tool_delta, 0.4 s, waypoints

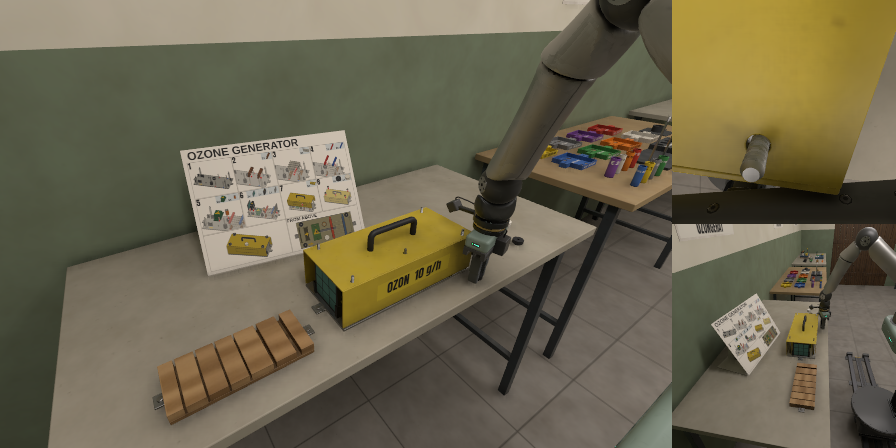R 318 496 614, -1 100 0, 69 1 73, 26. Base. Camera 511, -1 51 86, 100 1 0

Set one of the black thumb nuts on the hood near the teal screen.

R500500496499499499474 B500500500
